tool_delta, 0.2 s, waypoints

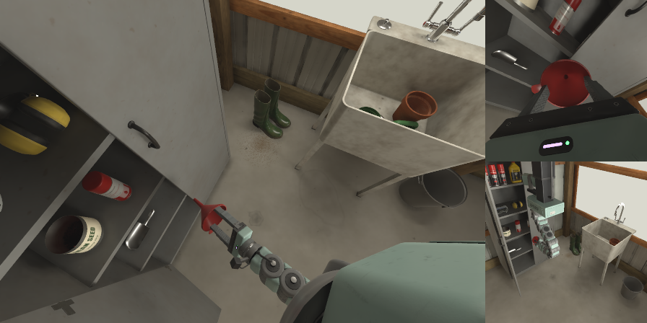R -96 754 70, -72 30 62, 20 -77 61, 83. Base. Camera 1528, 0 93 36, 100 0 0

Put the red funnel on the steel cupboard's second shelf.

R490486506500500500527 B500500500
